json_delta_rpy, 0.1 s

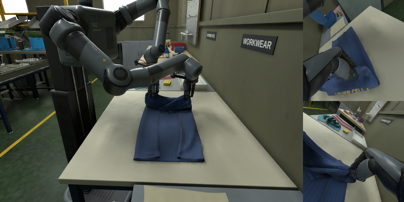R 519 156 920, -4 14 -99, -6 99 15, 0, tips 15 35 124, 23 47 124, 6 52 125, -13 47 121. L 323 117 919, -4 18 -98, -39 90 18, 1, tips 15 -35 124, 24 -50 125, 6 -54 125, -13 -48 121. Base. Camera 612 -774 1268, -28 88 -39, 95 30 -1

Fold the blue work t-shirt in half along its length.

{"right": {"position": {"x": -1.4, "y": 5.3, "z": 0.0}, "rotation": {"roll": -0.1, "pitch": -0.2, "yaw": 0.7}}, "left": {"position": {"x": -1.4, "y": 2.9, "z": 0.0}, "rotation": {"roll": 0.0, "pitch": 0.0, "yaw": 0.6}, "grip": 0.00}, "base": {"forward": 0.0, "left": 0.0, "turn_left": -0.5}}
